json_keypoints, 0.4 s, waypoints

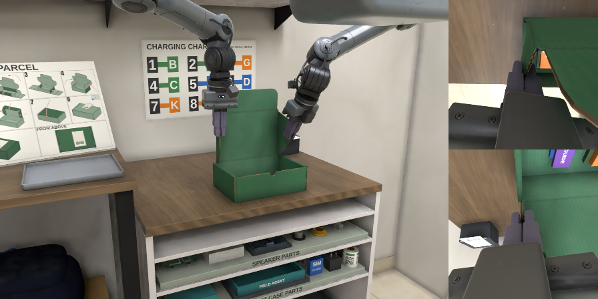R 453 -180 158, 48 3 -87, -6 100 0, 6. L 483 58 188, 7 -1 -100, -27 -96 -1, 6. Base. Camera -471 575 414, 84 -47 -25, -49 -87 -1
{"right": {"points": [394.6, -183.7, 262.8, 453.4, -193.5, 157.9, 452.0, -167.5, 157.9]}, "left": {"points": [474.4, 59.3, 308.0, 479.1, 45.1, 188.2, 486.2, 70.2, 188.3]}, "base": [0.0, 0.0, 0.000]}

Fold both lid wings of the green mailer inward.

{"right": {"points": [367.5, -154.0, 240.0, 439.7, -174.4, 145.8, 442.9, -154.6, 146.1]}, "left": {"points": [435.3, 48.9, 293.3, 462.5, 36.4, 176.6, 463.7, 56.8, 176.5]}}
